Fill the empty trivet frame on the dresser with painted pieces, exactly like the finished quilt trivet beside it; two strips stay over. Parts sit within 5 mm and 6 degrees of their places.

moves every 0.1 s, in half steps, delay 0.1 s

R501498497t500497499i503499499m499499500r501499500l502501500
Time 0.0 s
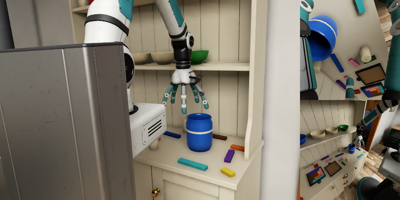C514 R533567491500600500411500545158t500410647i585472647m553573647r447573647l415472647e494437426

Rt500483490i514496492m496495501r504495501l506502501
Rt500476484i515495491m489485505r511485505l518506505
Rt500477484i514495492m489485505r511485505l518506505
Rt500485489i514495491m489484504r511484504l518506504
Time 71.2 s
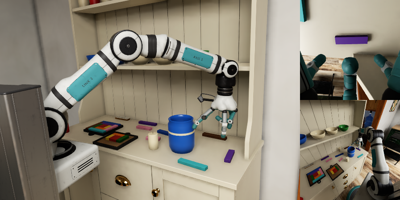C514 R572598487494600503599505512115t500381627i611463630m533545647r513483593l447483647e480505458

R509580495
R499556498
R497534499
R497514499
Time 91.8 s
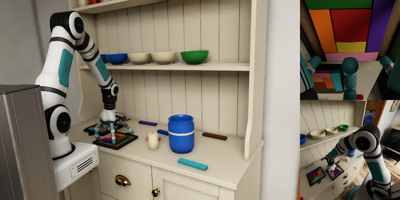C514 R441618554489599508401489501123t500381627i611463630m540555647r513483593l436480647e427484480

R545468497500554500500
R555474495499566498500
R561482494497572499500
R565486491497572499500
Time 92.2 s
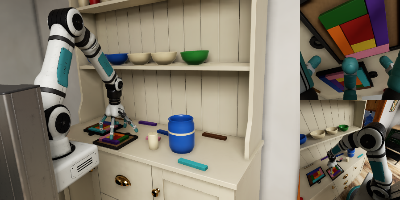C514 R451612553493599511409489541123t500381627i611463630m540555647r513483593l436480647e428482475

R567488488497572499500
R571490483497570499500
R574492476497568499500
R579494469497564499500
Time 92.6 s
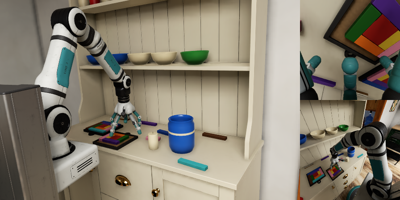C514 R465610551499599511442491581123t500381627i611463630m540555647r513483593l436480647e431482474

R580494459496560500500
R581494449496556500500
R575494439496548500500
R565494433494538501500
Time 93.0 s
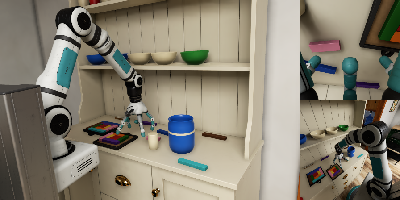C514 R483609542503600508482493598123t500381627i611463630m540555647r513483593l436480647e436482472

R548496436495528503500
R533498445497520502500
R521498450497514499500
R513498452497512499500
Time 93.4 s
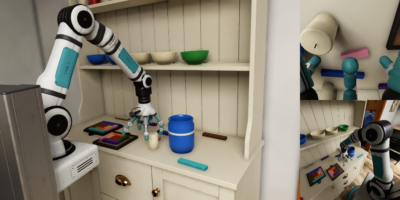C514 R492609529502600504502496600123t500381627i611463630m540555647r513483593l436480647e439481467

R509498453498510501500
R506498448498508501500
R506498431497508502500
R505500411497510502500
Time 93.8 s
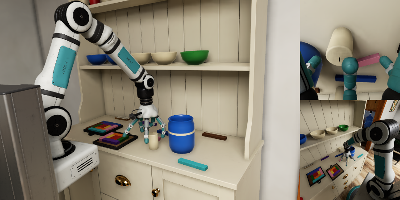C514 R494609519502600503509497600123t500381627i611463630m540555647r513483593l436480647e439480463

R505500392497508502500
R510502377495506503500
R524504373496502505500
R545506380496500505500
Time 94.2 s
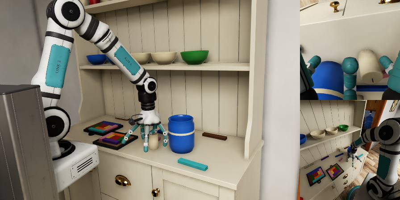C514 R496609495500600500514500599123t500381627i611463630m540555647r513483593l436480647e436477454

R571506397495496503500
R594506416494494501500
R609508433496494500500
R611512448497494502500
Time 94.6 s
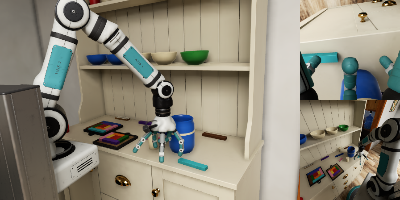C514 R512610475497600498511502599123t500381627i611463630m540555647r513483593l436480647e442478449

R598516462497494502500
R578516474497494499500
R552516485
R528514492499498498500
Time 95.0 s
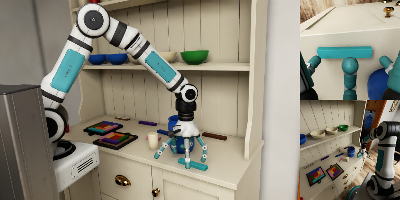C514 R531614467496600497507504600123t500381627i611463630m540555647r513483593l436480647e457484450

R510508497
hold
hold
hold
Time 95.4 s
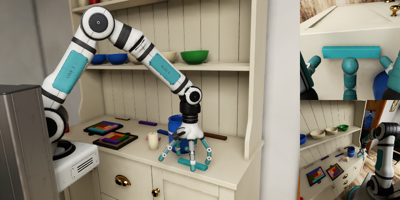C514 R533616467496600496507504600123t500381627i611463630m540555647r513483593l436480647e461487450

hold
R497498502
hold
hold
R497500499
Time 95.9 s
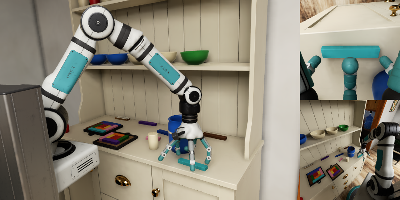C514 R533615467496600496507504600123t500381627i611463630m540555647r513483593l436480647e460486450

hold
hold
Rm506508500l490496500
hold
Rm505507500l490497499
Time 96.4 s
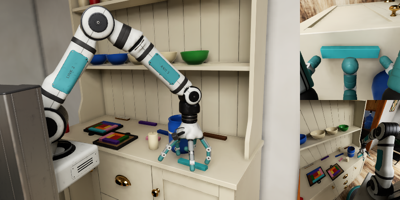C514 R533616467496600496507504600124t500381627i611463630m541556647r513483593l435479647e460486450

Rm503504500l495498499
hold
hold
Rl499500500
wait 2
R497508499
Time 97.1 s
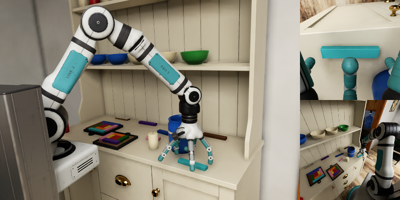C514 R533616467496600496507504600131t500381627i611463630m547564647r513483593l424475647e460486450

R497518499
R497522499
R500520500
R500516500
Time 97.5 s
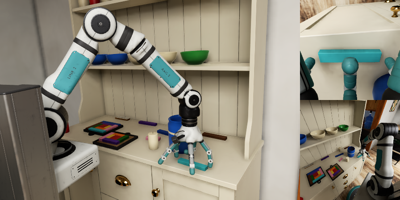C514 R533619467496600496507504600131t500381627i611463630m547564647r513483593l424475647e462488450

R499510498
hold
hold
hold
Rm496495500l507502500
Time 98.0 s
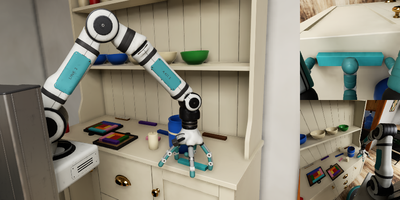C514 R533622467496600496507504600131t500381627i611463630m547564647r513483593l424475647e464489451

hold
Rm496495500l507502500
Rm498497500l503501500
hold
Rm498497499l502501500
Rm497496499l503502500
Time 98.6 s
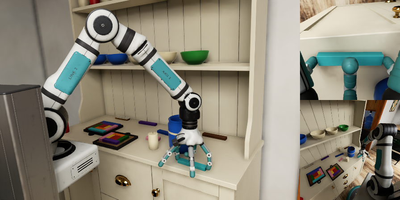C514 R533622467496600496507504600126t500381627i611463630m543559647r513483593l431477647e464489451

Rm497496499l504502501
Rm496496500l505503501
Rl506503501
Rm495497502l507504501
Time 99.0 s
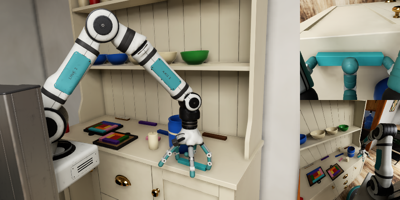C514 R533622467496600496507504600125t500381627i611463630m543557646r513483593l431477647e464489451

hold
hold
R498486501
R497472502500498500500
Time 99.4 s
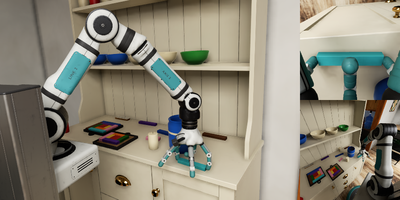C514 R533621467496600496507504600126t500381627i611463630m542559647r513483593l432478647e464489451

R493448504
R485428509500500500500
R463418532
R440424555
